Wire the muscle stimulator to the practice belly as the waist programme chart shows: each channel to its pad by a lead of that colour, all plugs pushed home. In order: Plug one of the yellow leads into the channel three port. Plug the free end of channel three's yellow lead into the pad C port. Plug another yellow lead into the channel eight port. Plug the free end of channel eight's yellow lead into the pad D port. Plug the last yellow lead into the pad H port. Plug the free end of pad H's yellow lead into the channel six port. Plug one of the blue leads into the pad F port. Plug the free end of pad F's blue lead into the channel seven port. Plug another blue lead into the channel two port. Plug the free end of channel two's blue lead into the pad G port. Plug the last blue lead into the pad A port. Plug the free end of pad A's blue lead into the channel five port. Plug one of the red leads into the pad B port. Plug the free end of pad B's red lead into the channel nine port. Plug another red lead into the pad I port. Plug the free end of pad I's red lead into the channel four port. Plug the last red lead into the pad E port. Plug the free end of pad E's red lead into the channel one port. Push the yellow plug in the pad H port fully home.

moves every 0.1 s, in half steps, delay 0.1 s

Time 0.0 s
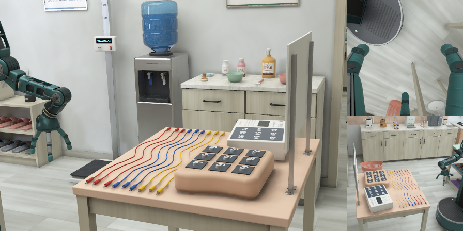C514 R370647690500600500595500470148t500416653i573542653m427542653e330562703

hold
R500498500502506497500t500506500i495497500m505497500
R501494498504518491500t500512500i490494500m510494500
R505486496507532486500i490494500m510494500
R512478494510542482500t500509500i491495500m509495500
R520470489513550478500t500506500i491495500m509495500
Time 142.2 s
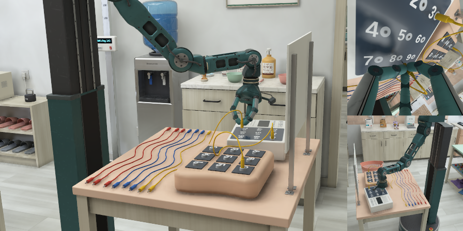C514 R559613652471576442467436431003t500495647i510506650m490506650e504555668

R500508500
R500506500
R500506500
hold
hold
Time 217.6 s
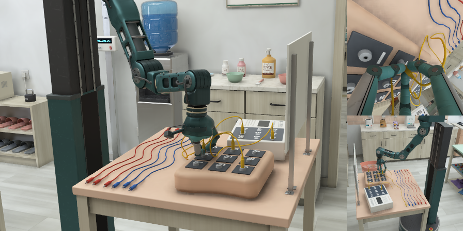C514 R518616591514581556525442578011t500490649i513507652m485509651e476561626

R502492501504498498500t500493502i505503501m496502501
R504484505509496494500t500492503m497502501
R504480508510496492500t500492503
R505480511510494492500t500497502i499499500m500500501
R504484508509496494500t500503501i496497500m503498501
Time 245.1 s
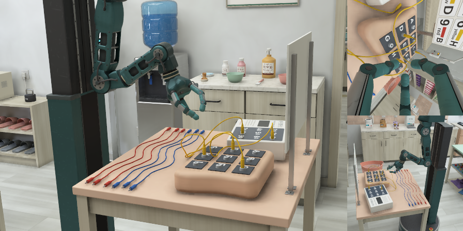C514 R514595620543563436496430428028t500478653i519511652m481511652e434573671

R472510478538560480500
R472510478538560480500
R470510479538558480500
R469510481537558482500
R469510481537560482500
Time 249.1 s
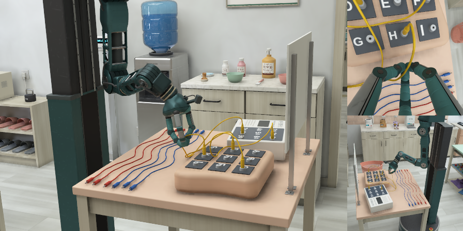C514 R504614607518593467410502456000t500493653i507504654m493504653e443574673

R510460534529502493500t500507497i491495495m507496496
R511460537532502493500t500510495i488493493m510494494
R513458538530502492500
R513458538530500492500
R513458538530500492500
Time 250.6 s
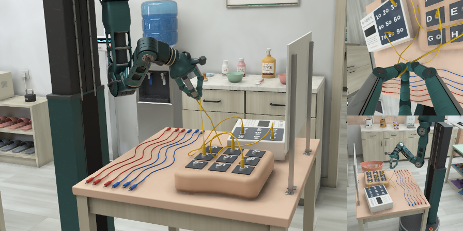C514 R518579633546586524423551461000t500494653i508504655m494504653e451574661

R527450528507486486500
R527448531507484486500
R526446533507484486500
R525444537506484487500
R524446539505486486500
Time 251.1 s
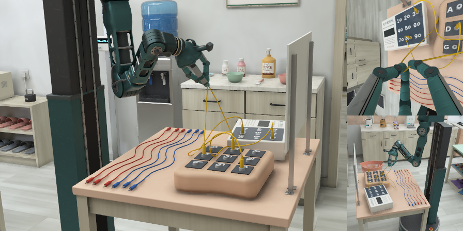C514 R525568638550579535433561457004t500494653i515509658m494503652e455574655

R516458533504490488500
R506476523500494493500i479488489
hold
hold
hold
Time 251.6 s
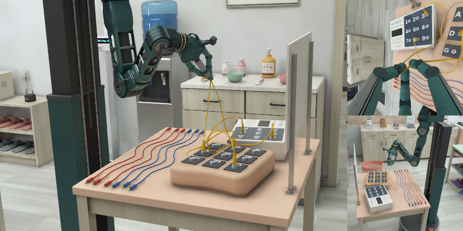C514 R527565640551577539436564456004t500494653i515509658m494503652e457574653

hold
hold
hold
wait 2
R502492508
R498506499
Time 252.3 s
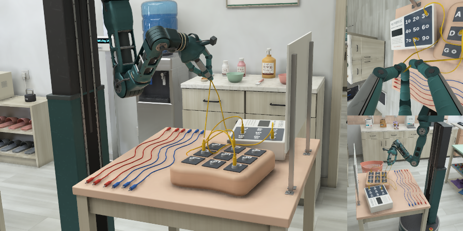C514 R527565640551577539436564456004t500494653i515509658m494503652e457574653

R495518487
R493528478
R497528476
R499522480
R497512486
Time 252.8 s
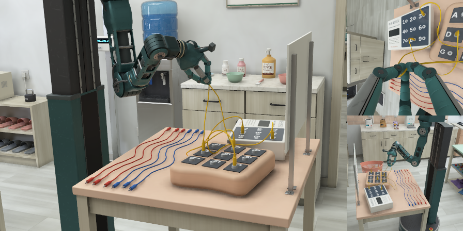C514 R526571636552576539439565455000t500494653i506504654m493504653e456574653

hold
hold
R502500501
R502504504499500502500
R500522517494498505500
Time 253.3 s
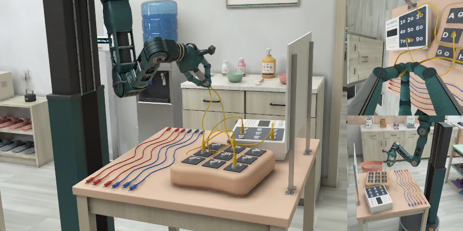C514 R526572635552576538439565455000t500494653i506504654m493504653e456574653

R497540532488496511500
R495554545483496517500
R495560550481496521500
R496562551482494522500
R499564548482494522500
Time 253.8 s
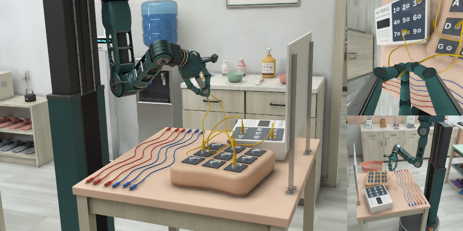C514 R524585645539587529433549445000t500494653i506504654m493504653e451574662

R500566546480494522500
R501568544478494524500
R505566545480494525500
R510566546481494524500
R513566548482496522500
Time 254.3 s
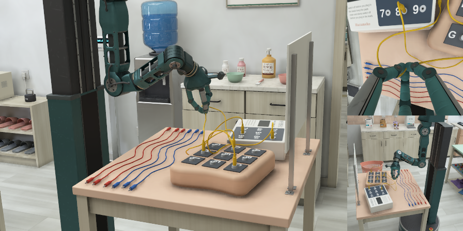C514 R524603656517598514428522434000t500494653i507504654m493504653e447574665

R515564549485498519500
R515558549487500515500
R515550549489500512500
R511530537
hold
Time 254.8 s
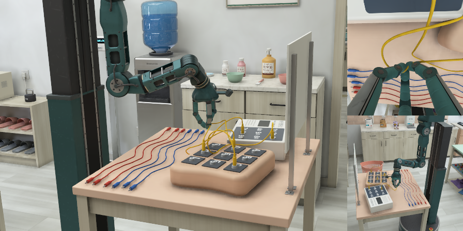C514 R527619666502600500427501432000t500494653i508505655m494504653e449574663

R501500513
hold
R501500506502500501500
hold
hold
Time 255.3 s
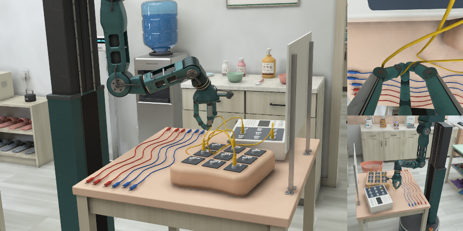C514 R527619667502600500426501432000t500494653i508504654m494504653e449574664

R501498506
hold
hold
hold
hold
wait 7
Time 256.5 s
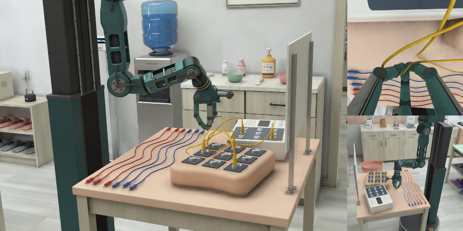C514 R527619667502600500426501432000t500494653i507504654m494504653e449574664

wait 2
R505508506502510501500
R510516510502520501500
R514520515503528502500
R517518521503532502500
R519512525502530501500
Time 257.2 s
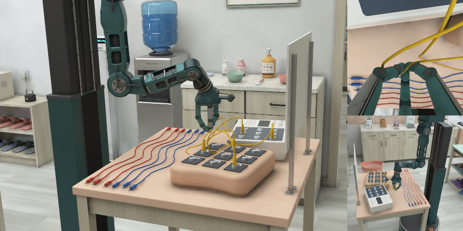C514 R529623669500600500417500444000t500494653i507504654m494504653e450574663

R518506527501524498500
R512502521501514498500
R505500513
hold
hold
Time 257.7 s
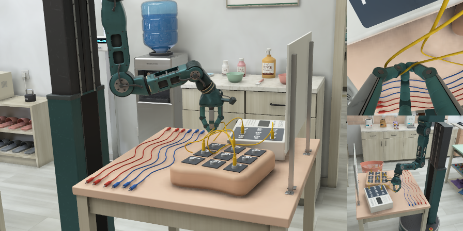C514 R532624672500600500410500457000t500494653i507504654m494504653e450574664

hold
hold
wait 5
R506496516
R512492525
R516490530
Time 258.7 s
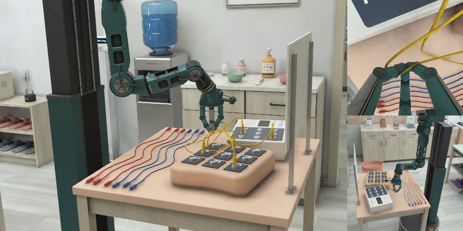C514 R533623673500600500410500457000t500494653i507504654m493504653e451574664

R517490531
R516488533
R515488535
R513492531
Rt500508496
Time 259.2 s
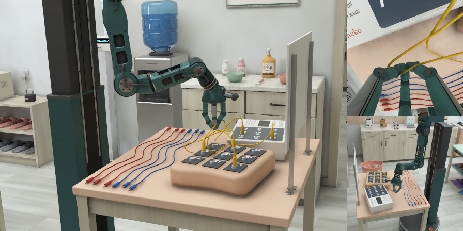C514 R535621676500600499409500458000t500495653i507504654m493504653e454574664

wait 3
R506498523
hold
hold
R507498522
hold
hold
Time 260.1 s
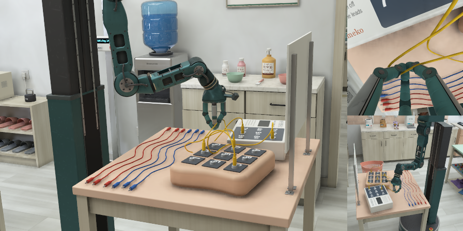C514 R535621677501600500409500458000t500495653i507504654m493504653e455574664

hold
hold
hold
hold
hold
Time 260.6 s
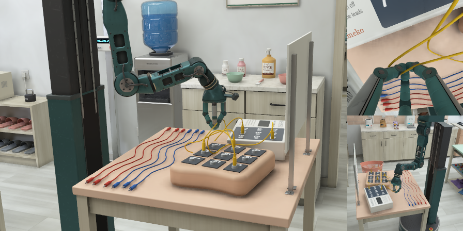C514 R535621677500600500409500458000t500495653i507504654m493504653e455574664

hold
hold
hold
hold
hold
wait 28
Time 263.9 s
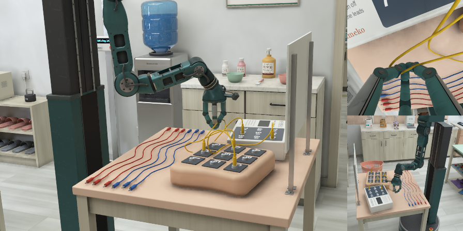C514 R535621677501600500409500458000t500495653i507504654m493504653e455574664

hold
hold
hold
hold
hold
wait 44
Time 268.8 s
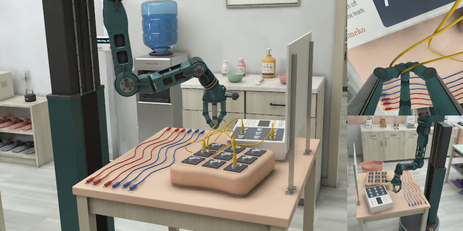C514 R535621677501600500409500458000t500495653i507504654m493504653e455574664

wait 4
R503474509507496497500
R502448504510494492500
R500436500512494489500
R497434498512494489500
R495432497514492487500
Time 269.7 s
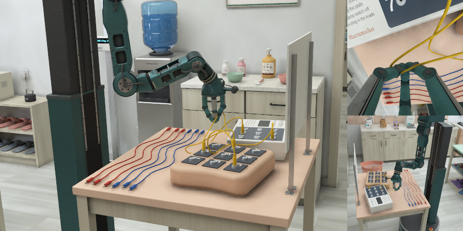C514 R535611676506600507411508455000t500494653i507504654m493504653e453574664

R495432494514492487500
R491434492516492487500
R490434490519492484500
R488434489521490480500
R485434490523490482500
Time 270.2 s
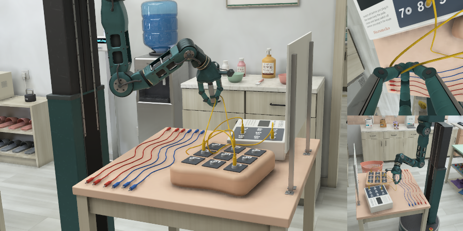C514 R533594673518596521416526453000t500494653i507504654m493504653e450574663

R482434487525490481500
R481436485525490481500
R478438482525490481500
R476440481527492482500
R473442479527492485500
